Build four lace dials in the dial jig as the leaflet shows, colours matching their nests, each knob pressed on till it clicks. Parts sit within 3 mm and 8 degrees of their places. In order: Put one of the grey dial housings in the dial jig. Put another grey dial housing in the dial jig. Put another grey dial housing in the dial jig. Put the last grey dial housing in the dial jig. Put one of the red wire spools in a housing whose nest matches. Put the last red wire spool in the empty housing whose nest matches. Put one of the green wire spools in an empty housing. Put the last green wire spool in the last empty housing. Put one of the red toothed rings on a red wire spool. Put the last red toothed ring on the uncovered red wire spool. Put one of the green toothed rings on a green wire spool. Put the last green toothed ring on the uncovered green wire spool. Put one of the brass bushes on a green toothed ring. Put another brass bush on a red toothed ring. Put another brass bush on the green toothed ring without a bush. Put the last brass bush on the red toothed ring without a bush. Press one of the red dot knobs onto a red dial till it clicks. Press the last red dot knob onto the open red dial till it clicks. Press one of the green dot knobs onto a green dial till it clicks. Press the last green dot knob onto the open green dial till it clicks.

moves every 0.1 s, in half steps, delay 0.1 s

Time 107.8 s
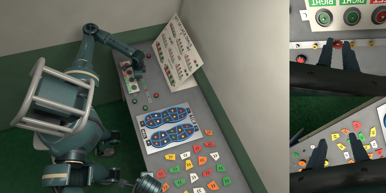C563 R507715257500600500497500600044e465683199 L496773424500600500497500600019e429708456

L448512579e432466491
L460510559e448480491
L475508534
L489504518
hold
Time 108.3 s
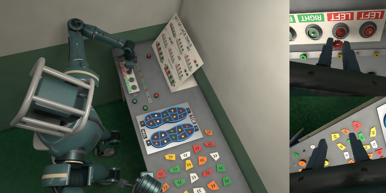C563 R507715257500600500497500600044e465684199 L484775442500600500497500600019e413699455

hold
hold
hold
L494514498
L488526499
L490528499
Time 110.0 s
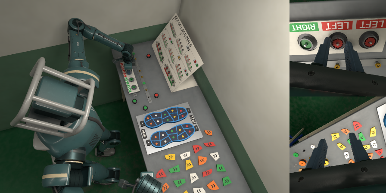C563 R507715257500600500497500600044e465683199 L482783442500600500497500600029e413699455

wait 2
L500486500
L501470504500500500515
L503458526
L508454552
L513468577
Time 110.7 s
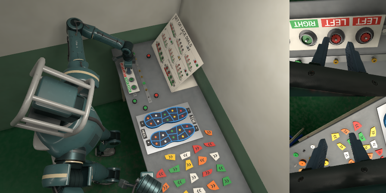C563 R507715256500600500497500600044e465683199 L482777444500600500497500600038e411698454

L515488592
L516502596
L514510594500500500500
L515516592
L515520586
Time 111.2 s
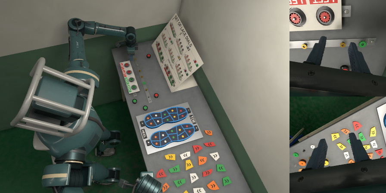C563 R507715257500600500497500600044e465684199 L486774469500600500497500600044e414700455

L511520564
L505516539
L503508518
hold
L499500502
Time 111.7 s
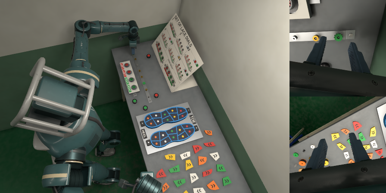C563 R507715257500600500497500600044e465684199 L488778483500600500497500600044e421704456

hold
L498502499500500500486
L498514499
L499528502
L499532502
L500528500
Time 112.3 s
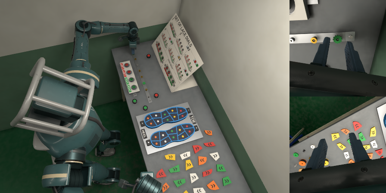C563 R507715257500600500497500600044e465683199 L488781484500600500497500600030e421704456

L500522500
L500516500
L500508500
hold
L500500500500500500485
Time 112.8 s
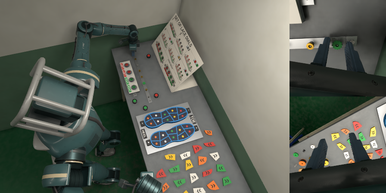C563 R507715257500600500497500600044e465683199 L488787484500600500497500600030e423705456

hold
hold
hold
hold
hold
L500484500
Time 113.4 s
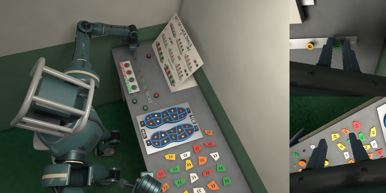C563 R507715257500600500497500600044e465683199 L488787484500600500497500600019e423705456

L502464494
L502446471
L502440444
L500452423e470486495
L498472406e474496497
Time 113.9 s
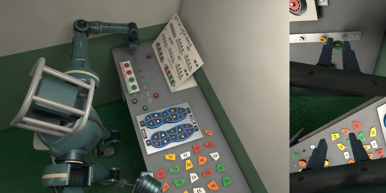C563 R507715257500600500497500600044e465683199 L488776478500600500497500600019e418702456

L499488398e482498497
L501496396e494496498
L501502396
L501506396
L500510400500500500500
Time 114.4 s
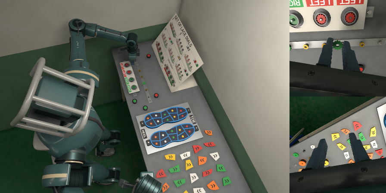C563 R507715257500600500497500600044e465684199 L488772450500600500497500600019e415701455

L500512406
L500512429
L501508454
L500504477
hold
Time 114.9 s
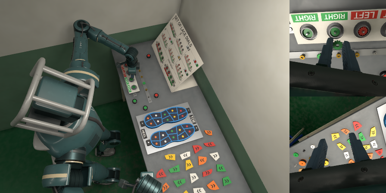C563 R507715257500600500496500600044e465684199 L488775428500600500497500600019e420703456

hold
hold
L492514500
L485526500
L488526499
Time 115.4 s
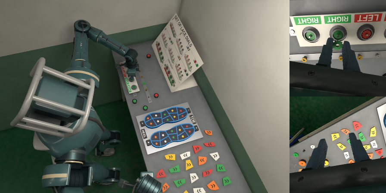C563 R507715257500600500496500600044e465684199 L487777427500600500497500600019e420703456

L492522498
L496520499
L500518500
L499510502
L500504500
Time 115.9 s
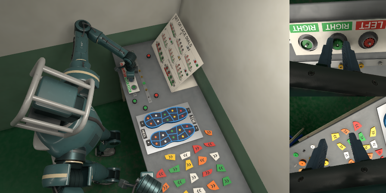C563 R507715257500600500497500600044e465684199 L486783427500600500497500600019e420703456

L500500500
hold
L500500500500500500510
hold
hold
hold
